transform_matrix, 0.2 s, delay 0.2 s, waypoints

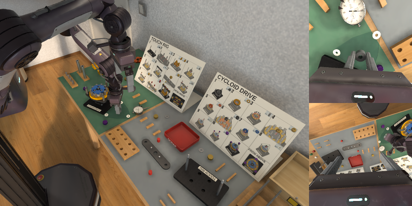R 485 -243 399, 0 0 -100, 0 100 0, 110. L 502 -18 40, -1 0 -100, -51 -86 0, 29. Base. Camera 300 -854 869, 33 65 -68, 89 -45 0
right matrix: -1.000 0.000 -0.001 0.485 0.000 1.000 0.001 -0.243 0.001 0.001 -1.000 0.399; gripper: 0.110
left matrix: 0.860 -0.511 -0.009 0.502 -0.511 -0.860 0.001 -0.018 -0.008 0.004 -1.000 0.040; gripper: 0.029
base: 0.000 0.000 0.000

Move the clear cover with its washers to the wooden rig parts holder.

left matrix: 0.853 -0.523 -0.001 0.502 -0.523 -0.853 -0.004 -0.018 0.001 0.003 -1.000 0.022; gripper: 0.000
base: 0.000 0.000 -0.001
